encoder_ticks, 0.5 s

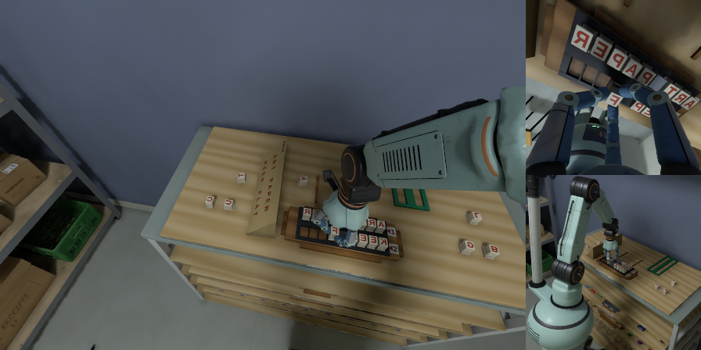R joints -16 9 125 -4 37 109, 347 103 930, 1 0 -100, 0 -100 0, 20, tips 0 -15 145, 17 9 146, -17 9 146. Torso joints 248. Base. Camera 48 225 1489, 61 12 -78, 20 -98 0
1867,2155,3469,2002,2464,3288,20,0,-15,145,17,9,146,-17,9,146,248,0,0,2048

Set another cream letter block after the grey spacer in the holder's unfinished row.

1872,2162,3473,2003,2453,3282,4,0,-13,144,9,7,143,-10,7,143,248,0,0,2048
